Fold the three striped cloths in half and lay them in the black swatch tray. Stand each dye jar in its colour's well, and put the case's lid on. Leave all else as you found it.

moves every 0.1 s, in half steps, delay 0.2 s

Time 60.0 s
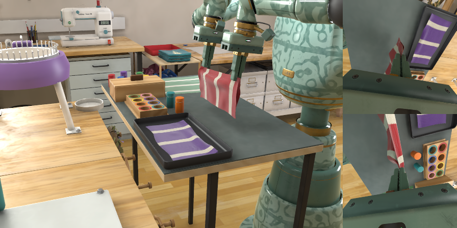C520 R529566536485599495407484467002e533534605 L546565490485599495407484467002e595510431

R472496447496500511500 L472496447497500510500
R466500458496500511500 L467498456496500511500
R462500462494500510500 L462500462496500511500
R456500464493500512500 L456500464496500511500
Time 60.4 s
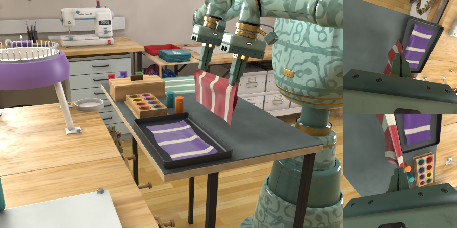C520 R523566523477597493409476467002e534535594 L540565476477597492409476467002e601512426

R455500463495500513500 L455500463496500511500
R452502463495500513500 L453502462495500513500
R449504464495500513500 L452504463495500513500
R447504463495500513500 L449502464495500513500
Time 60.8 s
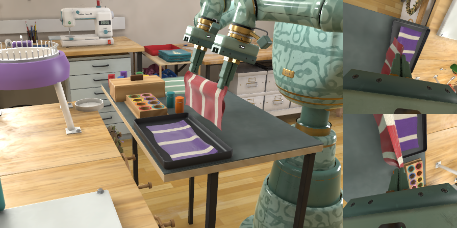C520 R514566515469595489411468468002e537537587 L530565468470595489411468468002e602514426

R446504465495500513500e514510467 L449502464495500513500
R448504466495500513500e512508470 L450504467495500513500
R452504468495500513500e507496476 L452504468496500511500
R451502472495500513500 L454502472496500511500
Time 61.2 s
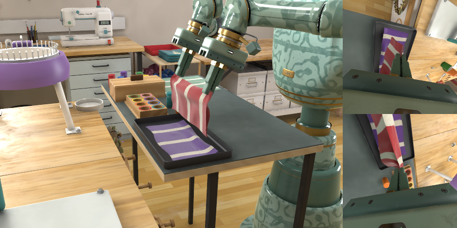C520 R502567506462591487414459469002e539538580 L519566459461591486414459470002e601517428

R455504474494500510500 L458502473496500511500
R458506476495500509500 L460504477497500510500
R464504479497500510500 L465504480497500510500
R469504485498498508500 L472502484498500508500
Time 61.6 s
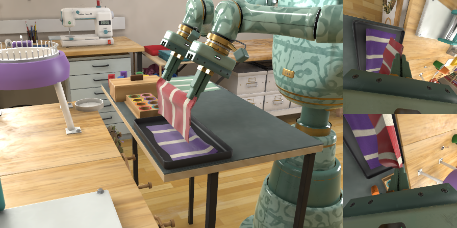C520 R492568500454587484418452471002e540535575 L509567453455588483417452471002e598519430

R476502489497498505500 L478502490499500506500
R486500497 L489500496
hold
L500498500
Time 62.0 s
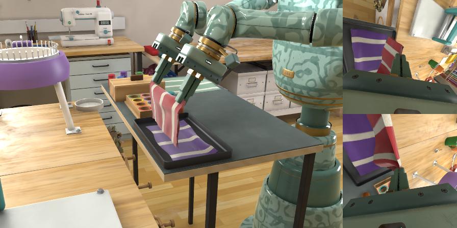C520 R486569496450585482420447471002e540533572 L503568449451585482420447471002e597520431

R502500501
hold
hold
hold
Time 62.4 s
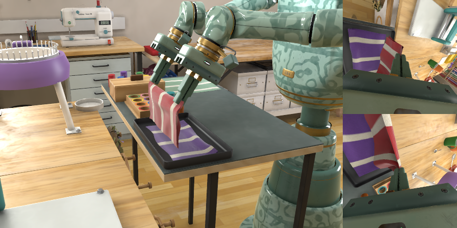C520 R486569496450585482420447471002e540533572 L503568449450585482420447471002e597520431

hold
hold
hold
hold
